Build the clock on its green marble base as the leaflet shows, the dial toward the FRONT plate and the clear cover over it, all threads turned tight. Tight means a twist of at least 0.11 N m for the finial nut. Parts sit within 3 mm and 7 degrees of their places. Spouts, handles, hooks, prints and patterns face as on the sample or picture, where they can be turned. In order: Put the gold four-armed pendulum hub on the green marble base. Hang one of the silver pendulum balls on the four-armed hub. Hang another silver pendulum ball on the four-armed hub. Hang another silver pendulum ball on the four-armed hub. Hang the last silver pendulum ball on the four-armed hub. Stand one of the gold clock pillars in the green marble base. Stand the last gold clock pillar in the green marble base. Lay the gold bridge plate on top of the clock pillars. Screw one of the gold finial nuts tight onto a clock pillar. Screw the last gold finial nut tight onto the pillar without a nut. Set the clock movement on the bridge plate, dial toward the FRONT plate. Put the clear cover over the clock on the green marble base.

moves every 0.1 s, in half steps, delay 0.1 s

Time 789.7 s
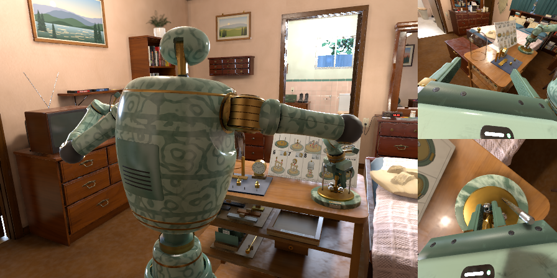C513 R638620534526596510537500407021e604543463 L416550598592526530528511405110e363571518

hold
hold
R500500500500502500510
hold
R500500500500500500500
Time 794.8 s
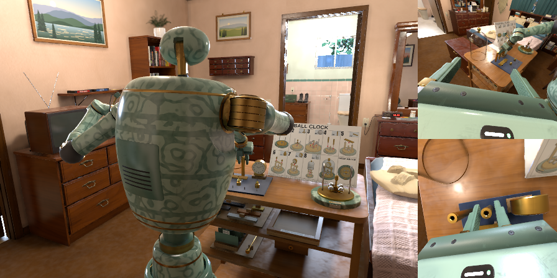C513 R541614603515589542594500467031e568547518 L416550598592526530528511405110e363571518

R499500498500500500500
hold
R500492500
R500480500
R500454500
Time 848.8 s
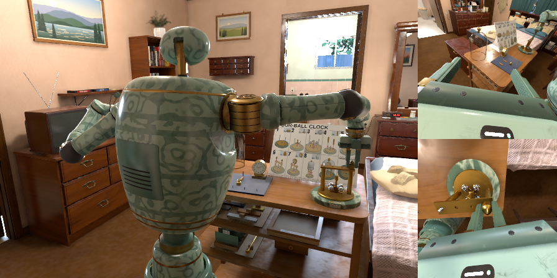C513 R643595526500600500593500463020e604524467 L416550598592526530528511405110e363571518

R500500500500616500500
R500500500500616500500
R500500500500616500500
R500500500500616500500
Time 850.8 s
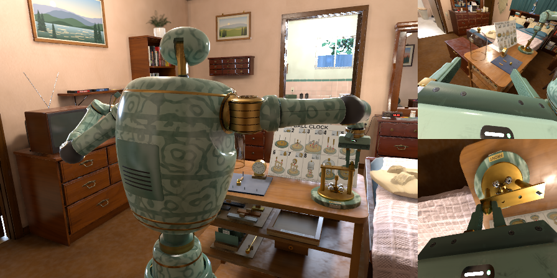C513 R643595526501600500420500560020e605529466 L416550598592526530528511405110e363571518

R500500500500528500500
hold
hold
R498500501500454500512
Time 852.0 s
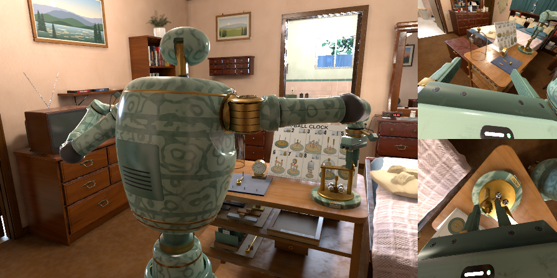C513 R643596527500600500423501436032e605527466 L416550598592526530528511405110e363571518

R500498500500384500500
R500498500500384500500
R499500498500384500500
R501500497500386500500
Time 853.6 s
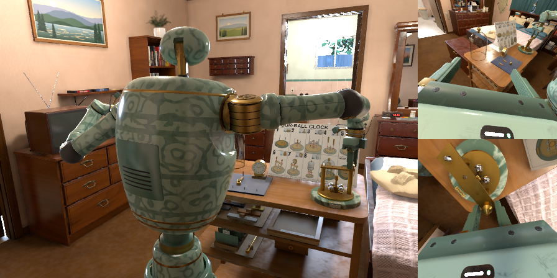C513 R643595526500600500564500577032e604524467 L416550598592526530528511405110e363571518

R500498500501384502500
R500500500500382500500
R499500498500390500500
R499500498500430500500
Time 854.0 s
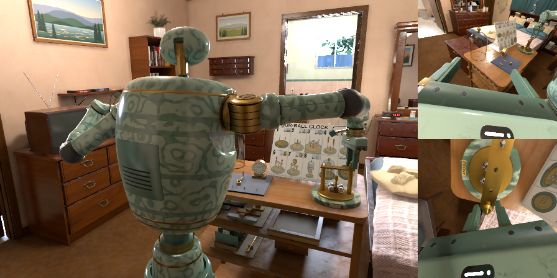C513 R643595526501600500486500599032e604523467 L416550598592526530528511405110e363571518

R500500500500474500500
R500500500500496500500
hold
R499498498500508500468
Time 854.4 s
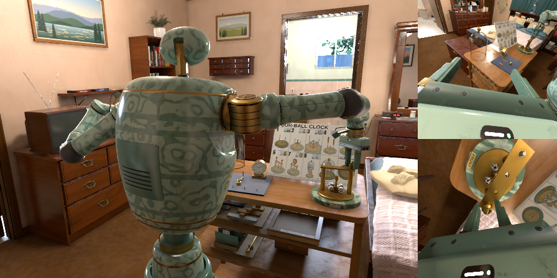C513 R643595526500600500466500594032e604523467 L416550598592526530528511405110e363571518

R500498500500546500500e499496503
R500498500500588500500
R500498500500612500500
R500498500500616500500
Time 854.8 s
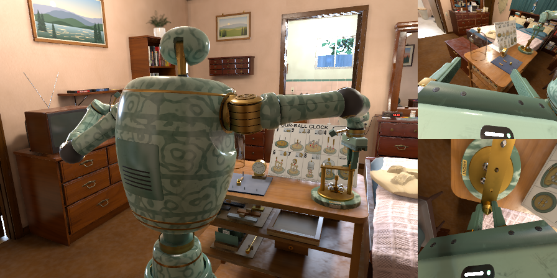C513 R643595526500600500507500600020e604523468 L416550598592526530528511405110e363571518

R500500500500616500500
R500500500500618500500
R500500500500618500500
R500500500500616500500
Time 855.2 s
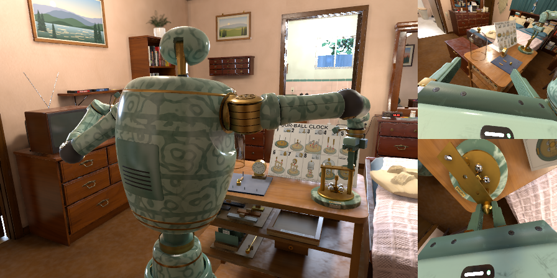C513 R643595526500600500579500562020e604524467 L416550598592526530528511405110e363571518

R500500500500616500500
R500500500500616500500
R498500501500616500500e500494504
R500500500500616500500
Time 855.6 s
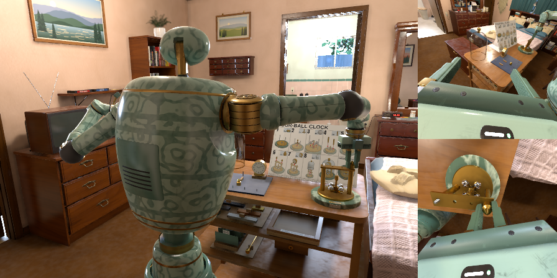C513 R643596526500600501599500484020e604525467 L416550598592526530528511405110e363571518

R500500500500616500500
R500500500500616500500
R500500500500616500500
R500500500500616500500
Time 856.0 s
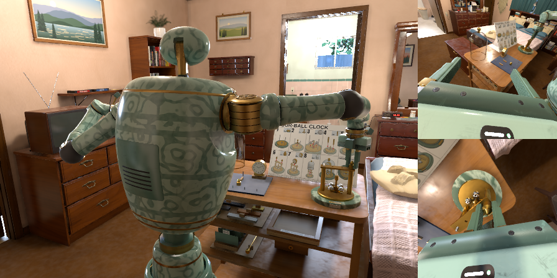C513 R643596526500600501555500416020e604524467 L416550598592526530528511405110e363571518

R498500501500616500500
R498500501500618500500
R498500501500618500500
R498500501500616500500
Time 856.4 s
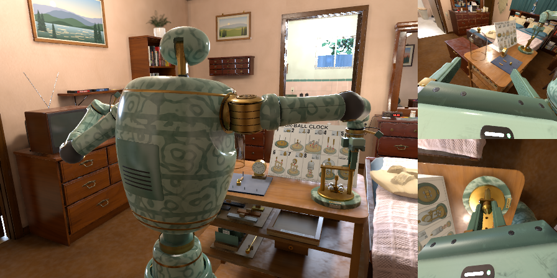C513 R643596526501600501474501403020e604526466 L416550598592526530528511405110e363571518

R498500501500616500500
R498500501500612500500
R498500501500586500500
R498500501500556500500
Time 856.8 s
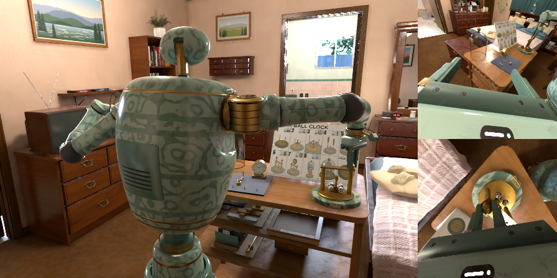C513 R643596526501600500413501451020e605527466 L416550598592526530528511405110e363571518

R498498501500542500500
R498498501500538500500
R498498501500538500500
R498498501500538500500
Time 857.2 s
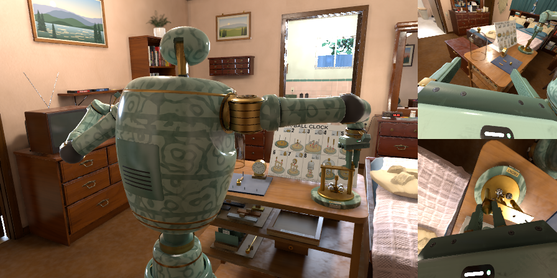C513 R643596526501600500402501480020e605527466 L416550598592526530528511405110e363571518

R498500501500538500500
R498500501500538500500
R498500501500538500500
R498500501500538500500
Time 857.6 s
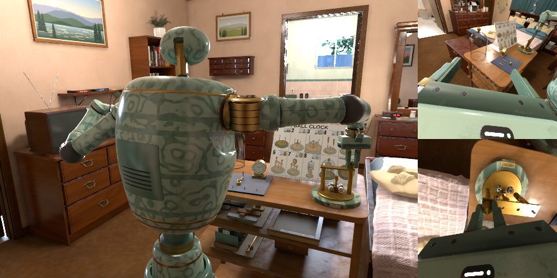C513 R643596526500600500400500508020e605528466 L416550598592526530528511405110e363571518

R498500501500538500500
R498500501500542500500
R498500501500568500500
R498500501500590500500
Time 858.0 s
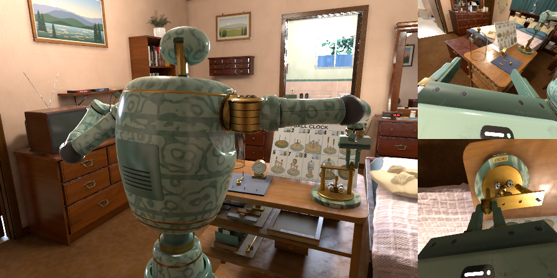C513 R643596526500600500407500538020e605528466 L416550598592526530528511405110e363571518

R498500501500566500500
R498500501500528500500
hold
hold
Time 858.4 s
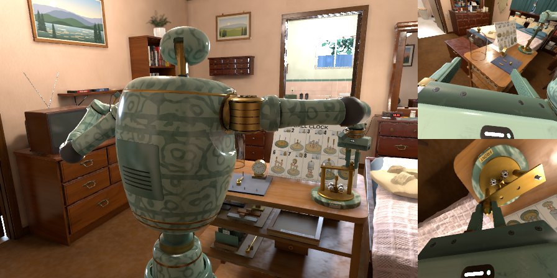C513 R643596526500600500428500570020e605529466 L416550598592526530528511405110e363571518

R498500501500452500512
R498500501500406500500
R500498500500384500500
R502498499500382500500e498488501
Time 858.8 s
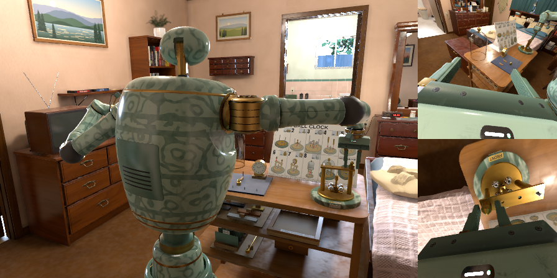C513 R643596527500600500406500535032e605529466 L416550598592526530528511405110e363571518

R502498499500382500500
R500498500500384500500
R499500498500384500500
R499500498500384500500
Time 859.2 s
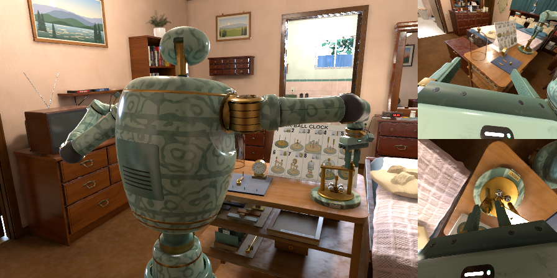C513 R643596527500600500411500454032e605527466 L416550598592526530528511405110e363571518

R500500500500384500500
R500498500500384500500
R500498500500384500500
R502498499500384500500
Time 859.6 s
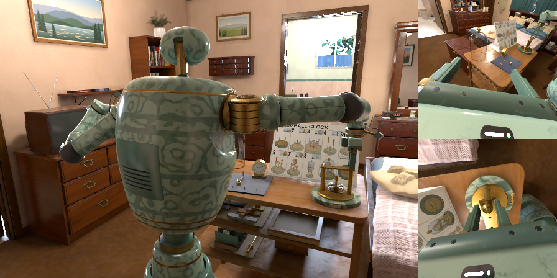C513 R643596527500600500475500403032e604526467 L416550598592526530528511405110e363571518

R500500500500384500500
R499500498500384500500
R499500498501382502500
R499498498501384502500
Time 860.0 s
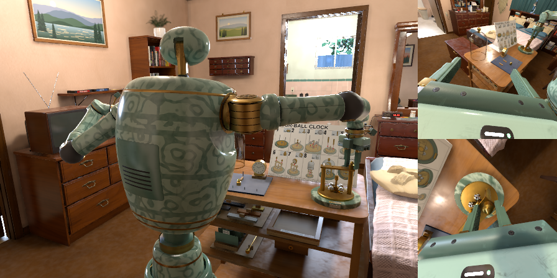C513 R643596526500600500554500416032e604526467 L416550598592526530528511405110e363571518

R500498500500384500500
R500500500500384500500
R500500500500384500500
R500498500500384500500e499492503
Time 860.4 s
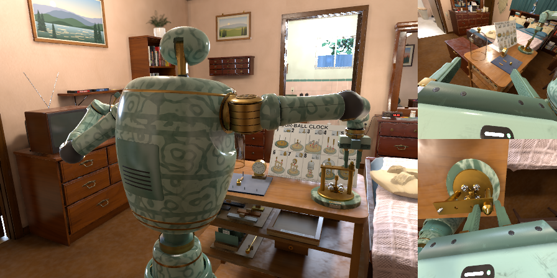C513 R643596526500600500599500484032e604525467 L416550598592526530528511405110e363571518

R500498500500384500500
R500498500501384502500
R500500500501384502500
R500500500500384500500
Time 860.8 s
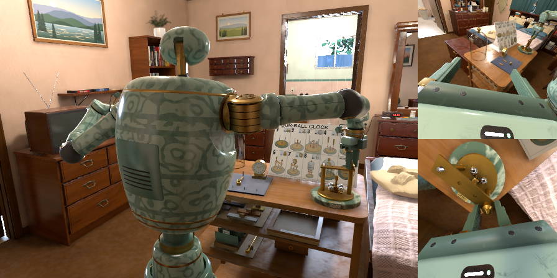C513 R643596526500600500579500562032e604524467 L416550598592526530528511405110e363571518

R499500498500384500500
R499498498500382500500
R500498500500384500500
R500500500500392500500
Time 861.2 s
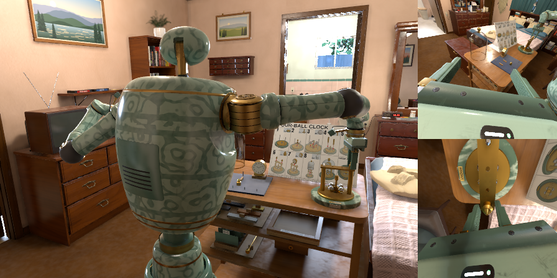C513 R643596526501600500507500600032e604523467 L416550598592526530528511405110e363571518

R500500500501430502500
R499500498501472502500
hold
hold
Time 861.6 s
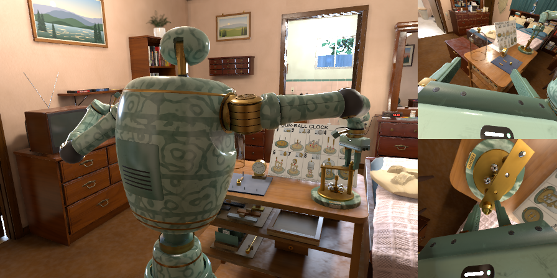C513 R643596526500600501466499594032e604523467 L416550598592526530528511405110e363571518

R500498500499546498468
R500498500499592498500
R498500501500614500500e499496503
R500500500500616500500
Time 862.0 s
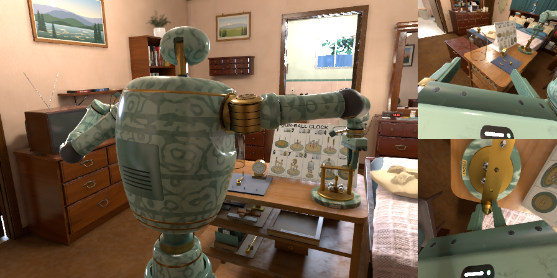C513 R643596526500600500507500600021e604524467 L416550598592526530528511405110e363571518

R500500500500616500500
R500500500500618500500
R500500500500618500500
R498500501500616500500
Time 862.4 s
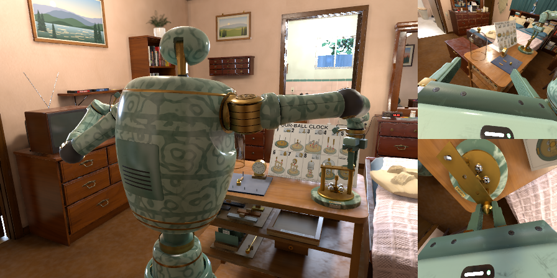C513 R643596526500600500578500562021e604523467 L416550598592526530528511405110e363571518

R498500501500616500500
R498500501500616500500
R498500501500618500500
R500500500500616500500
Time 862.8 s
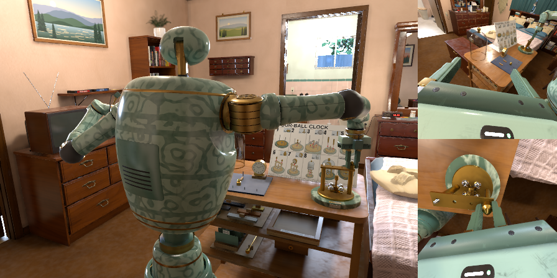C513 R643596526500600500599500484021e604524467 L416550598592526530528511405110e363571518

R500500500500616500500
R500500500500616500500
R498500501500616500500
R498500501500616500500
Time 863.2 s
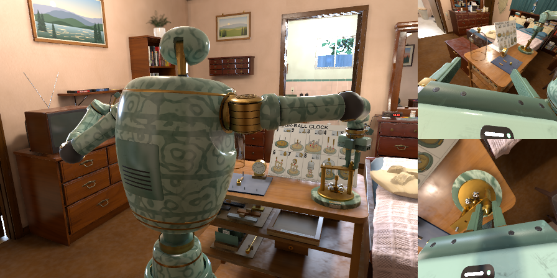C513 R643596526500600500555500416021e604525467 L416550598592526530528511405110e363571518

R500500500500490500500
hold
hold
hold
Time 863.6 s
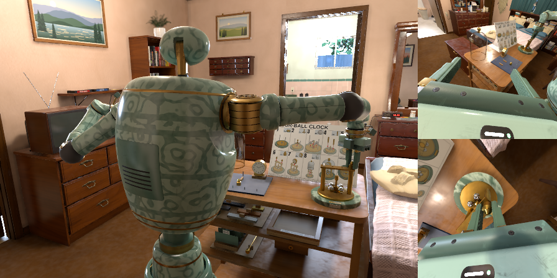C513 R643596526501600500550500413020e604526467 L416550598592526530528511405110e363571518

hold
R500500500500500500522
hold
hold
hold
